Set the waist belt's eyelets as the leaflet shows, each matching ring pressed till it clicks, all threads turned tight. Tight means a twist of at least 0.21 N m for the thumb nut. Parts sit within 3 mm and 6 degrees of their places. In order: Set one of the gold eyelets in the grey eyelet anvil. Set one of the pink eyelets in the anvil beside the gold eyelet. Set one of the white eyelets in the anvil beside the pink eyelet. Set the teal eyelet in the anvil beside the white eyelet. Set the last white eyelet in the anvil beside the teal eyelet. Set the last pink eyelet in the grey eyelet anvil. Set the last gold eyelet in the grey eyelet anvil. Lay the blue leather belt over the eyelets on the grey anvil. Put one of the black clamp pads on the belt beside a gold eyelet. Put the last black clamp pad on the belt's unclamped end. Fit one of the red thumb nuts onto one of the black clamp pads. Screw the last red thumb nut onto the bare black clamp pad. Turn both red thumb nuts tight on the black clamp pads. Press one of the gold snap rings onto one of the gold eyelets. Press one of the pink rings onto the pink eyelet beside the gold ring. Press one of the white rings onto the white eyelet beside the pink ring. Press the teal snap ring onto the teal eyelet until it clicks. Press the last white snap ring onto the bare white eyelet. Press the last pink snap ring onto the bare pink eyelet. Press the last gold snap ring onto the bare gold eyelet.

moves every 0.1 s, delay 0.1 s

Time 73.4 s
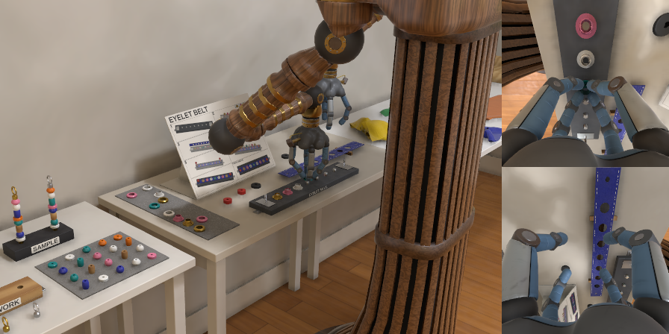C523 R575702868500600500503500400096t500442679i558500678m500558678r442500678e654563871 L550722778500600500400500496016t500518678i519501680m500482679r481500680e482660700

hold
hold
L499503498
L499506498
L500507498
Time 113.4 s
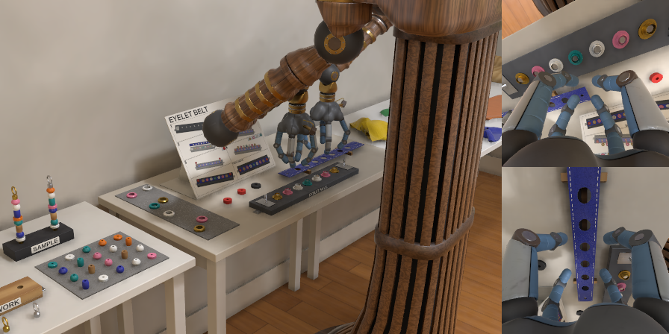C523 R572719844500600500503500400096t500442679i558500678m500558678r442500678e646582875 L537712785500600500474501403042t500531678i531500679m500470679r470500679e478655703

L458497475499464501500e482492465
L459497476499464500500e485494465
L459497477500464500500e484490465
L459497476500464500500e490494464
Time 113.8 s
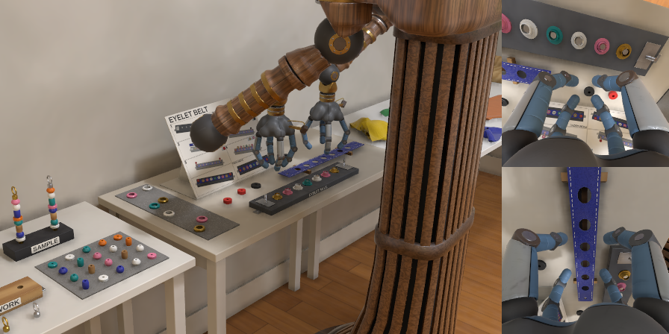C523 R571719844500600500503500400096t500442679i558500678m500558678r442500678e646582875 L518711775500600500531500405042t500531678i531500679m500470679r470500679e470653685

L459496475499464500500e497500464
L459497476499464500500e494494466
L459497476500464501500e496495467
L459497476500464501500e503503467
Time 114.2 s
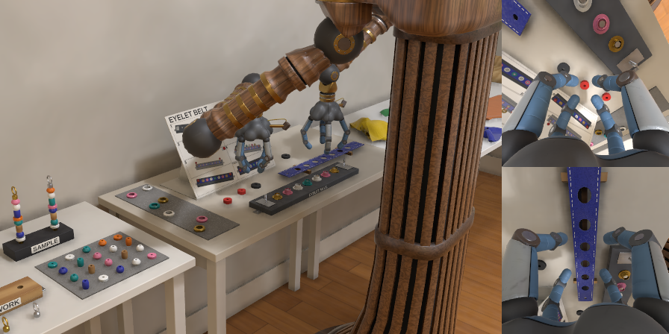C523 R572719844500600500503500400096t500442679i558500678m500558678r442500678e646582875 L499710765500600500577500436042t500531678i531500679m500470679r470500679e466650668

L460497476500464500500e499495470
L462496478499467500500e497492474
L466497480499471500500e503500479
L476498485500478500500e506505485
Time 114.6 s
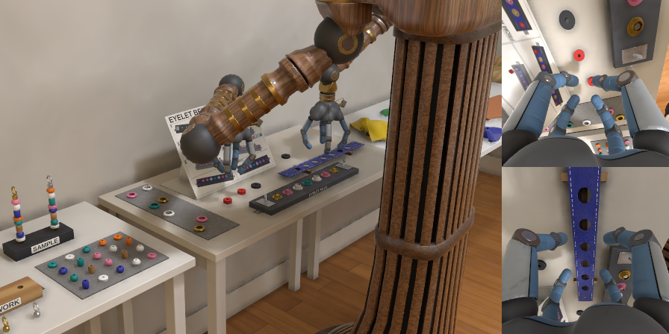C523 R572719844500600500503500400096t500442679i558500678m500558678r442500678e646582875 L484708756500600500598500479042t500531678i531500679m500470679r470500679e466649654

L484498489500486501500
L492499494500493501500
hold
hold
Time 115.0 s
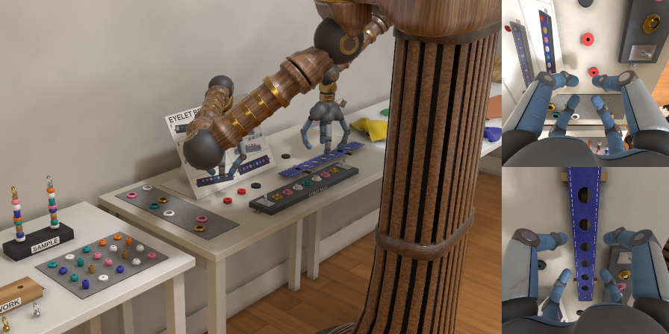C523 R571719844500600500503500400096t500442679i558500678m500558678r442500678e646582875 L475708751500600500600500504042t500531678i531500679m500470679r470500679e469651648

hold
hold
R500506499e505515499
R500512499501499500500e510526498
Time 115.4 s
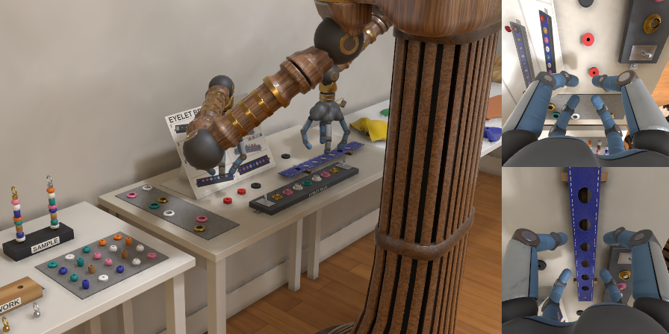C523 R571719844500600500503500400096t500442679i558500678m500558678r442500678e646582875 L476708751500600500600500503042t500531678i531500679m500470679r470500679e469651648

R501516499e506525498
R501517499
R500515499
R500511499t500502500i498500500m500498500r502500500
